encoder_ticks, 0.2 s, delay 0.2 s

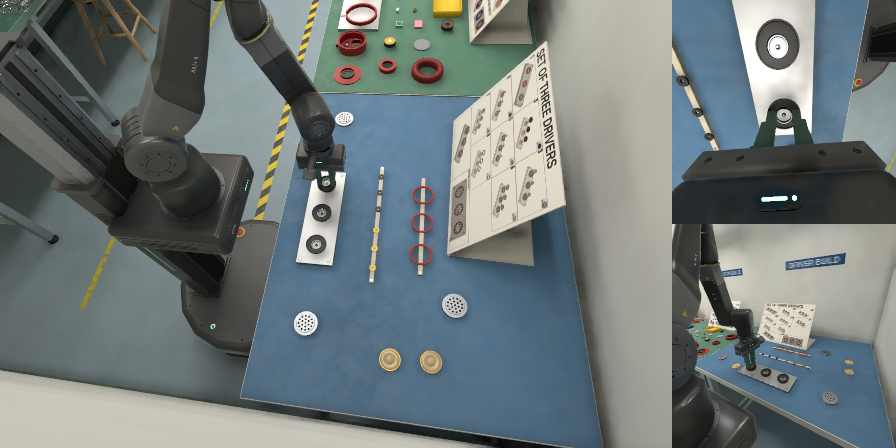R joints -28 43 119 0 18 118, 377 95 39, 0 0 -100, -100 0 0, 23. Torso joints 493. Base. Camera 551 -449 840, -14 46 -88, 99 13 -9
1730,2541,3397,2049,2252,3387,23,493,0,0,2048

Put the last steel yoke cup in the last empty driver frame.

1729,2543,3396,2051,2251,3386,38,493,0,0,2048
